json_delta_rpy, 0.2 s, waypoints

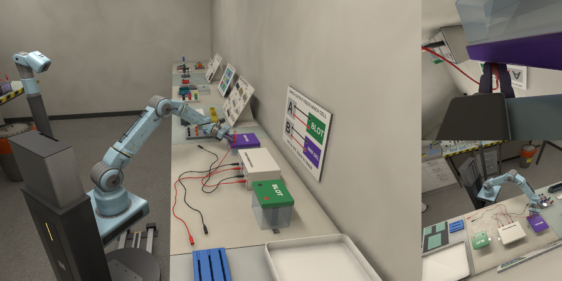R 661 -305 90, 6 -94 -32, 100 6 1, 11. Base. Camera -526 -983 749, 74 51 -44, 56 -83 -2

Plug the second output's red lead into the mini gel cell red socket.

{"arm": {"position": {"x": 0.0, "y": 0.1, "z": -10.6}, "rotation": {"roll": 0.9, "pitch": 0.7, "yaw": 0.0}, "grip": 0.00}, "base": {"forward": -0.1, "left": -0.1, "turn_left": 0.0}}
